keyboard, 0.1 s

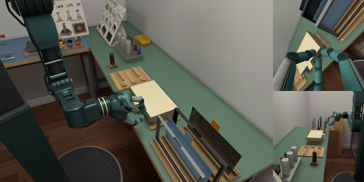R 10 506 478, 66 66 36, -59 75 -30, 15, tips 0 -16 152, 14 8 152, -14 8 152. Base. Camera 643, -1 64 77, 100 1 0

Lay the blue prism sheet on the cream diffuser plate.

> d9 r7 s12 k2 j3
